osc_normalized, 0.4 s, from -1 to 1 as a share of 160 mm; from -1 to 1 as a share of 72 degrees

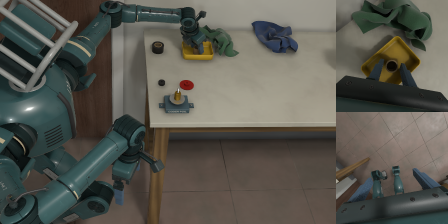R 391 -143 208, 0 0 -100, 0 -100 0, 110. L 368 744 32, 20 36 -91, 84 -54 -2, 44. Base. Camera 639 -820 1205, -16 69 -71, 95 30 8

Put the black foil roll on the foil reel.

[0.000, 0.000, 0.000, 0.000, 0.000, 0.000, -1.00, -0.061, -0.019, 0.424, -0.018, 0.009, 0.003, 0.19, 0.000, 0.000, 0.000]
